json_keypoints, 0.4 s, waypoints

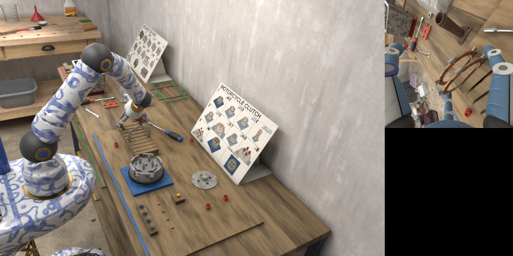R 507 276 112, 9 71 -70, -8 -69 -72, 142, tips 0 -94 139, 69 38 146, -70 39 146. Base. Camera -36 -923 919, 51 66 -56, 82 -57 7
{"arm": {"points": [496.1, 190.8, 195.5, 513.1, 332.3, 169.8, 500.9, 219.8, 53.7], "thumb": [0.0, -93.7, 139.4], "index": [69.4, 38.2, 146.5], "middle": [-69.7, 38.5, 146.3]}, "base": [0.0, 0.0, 0.000]}

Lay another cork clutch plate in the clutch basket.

{"arm": {"points": [493.5, 189.2, 269.0, 510.4, 329.0, 241.5, 498.5, 219.8, 128.9], "thumb": [0.0, -95.3, 138.6], "index": [60.8, 35.8, 149.2], "middle": [-61.0, 36.1, 149.0]}, "base": [0.8, -0.2, 0.000]}
